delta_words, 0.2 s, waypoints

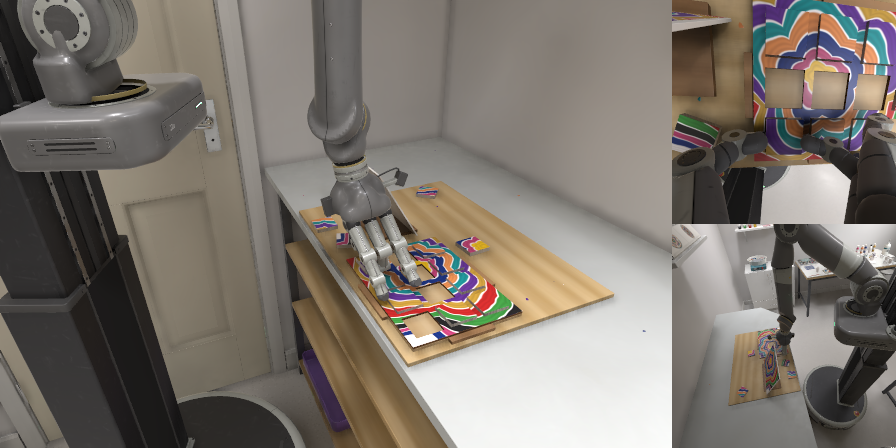R 47 479 724, 18 98 -5, 35 -11 -93, 39, tips 0 -32 158, 30 112 168, 0 31 160, -30 109 169. Base. Camera 1369, -2 48 88, 100 4 0

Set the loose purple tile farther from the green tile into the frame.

R down 2 away 2 tipaway 3 tipright 2 close 2t500501500i500502499m500499500r500501500 B500500500
